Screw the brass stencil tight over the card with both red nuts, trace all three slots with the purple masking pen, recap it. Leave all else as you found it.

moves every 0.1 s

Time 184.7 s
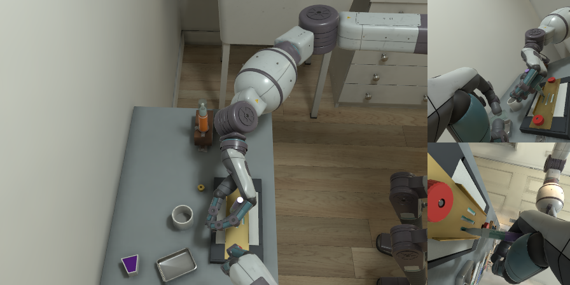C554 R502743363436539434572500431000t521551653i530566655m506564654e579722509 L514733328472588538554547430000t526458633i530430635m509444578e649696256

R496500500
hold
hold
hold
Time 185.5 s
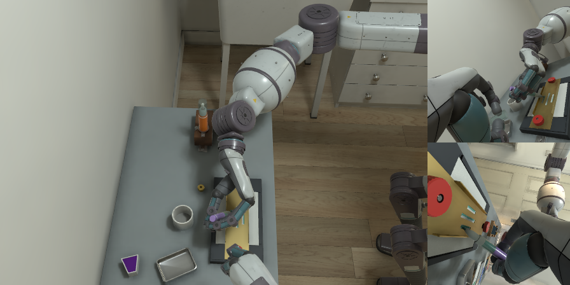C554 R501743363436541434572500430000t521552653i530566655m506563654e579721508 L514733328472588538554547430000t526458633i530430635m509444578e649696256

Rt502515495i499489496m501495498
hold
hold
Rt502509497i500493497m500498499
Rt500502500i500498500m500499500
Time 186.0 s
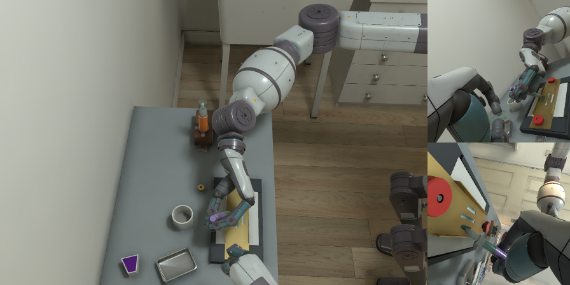C554 R501743363436541434572500430000t521553653i530565655m506562654e579721508 L514733328472588538554547430000t526458633i530430635m509444578e649696256

Rt500499500i500501500m500501500
hold
Rt500499499i500500499m500501499
Ri500501500m500502500
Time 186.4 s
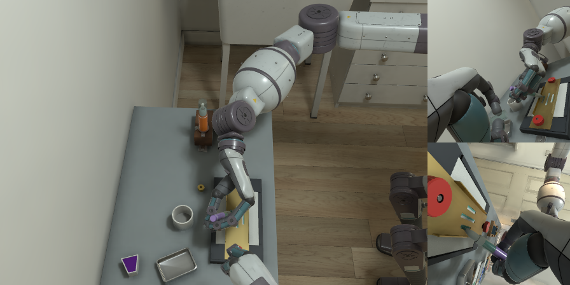C554 R501743363436541434572500430000t521551652i530567655m506563653e579721508 L514733328472588538554547430000t526458633i530430635m509444578e649696256

Rt500496501i500503500m500506501
hold
Rt501497501
hold
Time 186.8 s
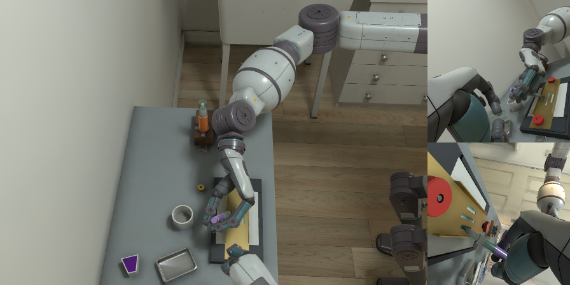C554 R501743363436541434572500430002t521547653i530570655m506569655e579721508 L514733328472588538554547430000t526458633i530430635m509444578e649696256

hold
Lt506480490
hold
R500501500502499499500
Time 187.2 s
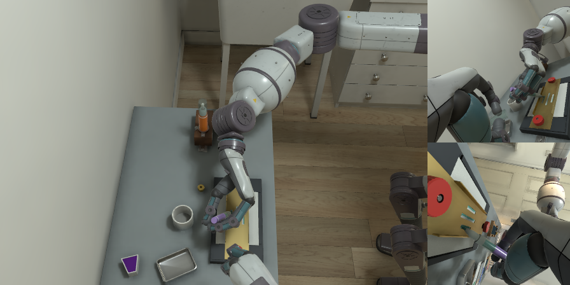C554 R501743363437541434572500431002t521547653i530570655m506569655e579721508 L514733328472588538554547430000t528458633i530430635m509444578e649696256

R501501501503497497500
R502502502504496496500
R502503503506495496500
R503503503506495496500
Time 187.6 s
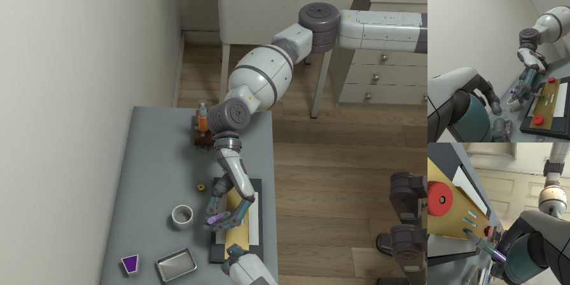C554 R502745364443549434576501435002t521547653i530570655m506569655e578718506 L514733328472588538554547430000t528458633i530430635m509444578e649696256

R502503503506495495500
R502505503506495495500
R502504502506495495500
R503504502506495495500
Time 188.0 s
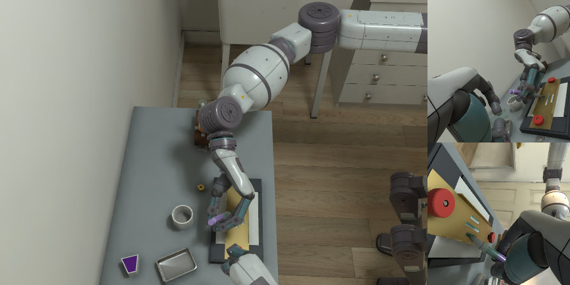C554 R504747365452558434581500441002t521547653i530570655m506569655e576715502 L514733328472588538554547430000t528458633i530430635m509444578e649696256

R502503502506495496500
R501503502505496497500
R501502501503498497500
hold
